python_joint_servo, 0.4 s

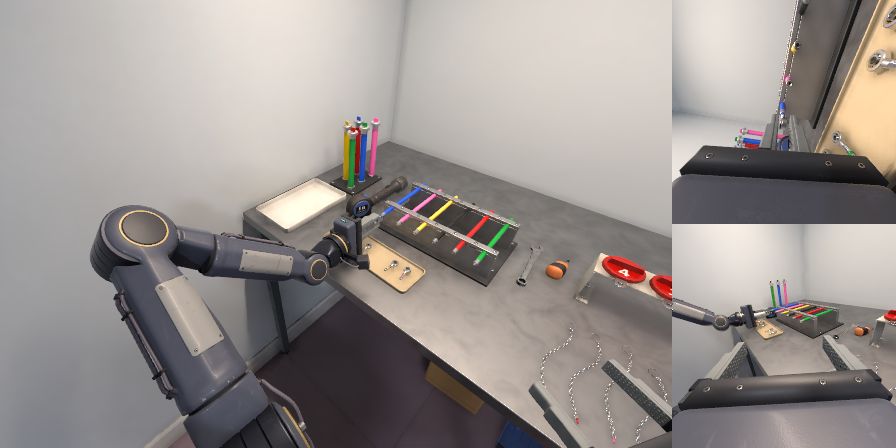R joints 5 -3 1 142 102 53 32, 375 -68 144, 58 81 -7, 81 -58 -3, 110. L joints -101 -38 -118 118 -37 -37 70, 564 373 74, 100 -7 -2, -2 -10 -99, 15. Torso joints 339. Camera 37 56 546, 60 50 -62, 64 -77 0
right.servo_j([0.090, -0.053, 0.010, 2.482, 1.779, 0.929, 0.566])
right.gripper.move(0.110)
left.servo_j([-1.762, -0.661, -2.067, 2.056, -0.643, -0.644, 1.230])
left.gripper.move(0.015)
torso.move(0.339)

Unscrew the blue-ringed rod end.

right.servo_j([0.090, -0.053, 0.010, 2.481, 1.778, 0.930, 0.566])
left.servo_j([-1.787, -0.632, -2.105, 2.058, -0.646, -0.659, 1.166])
left.gripper.move(0.000)
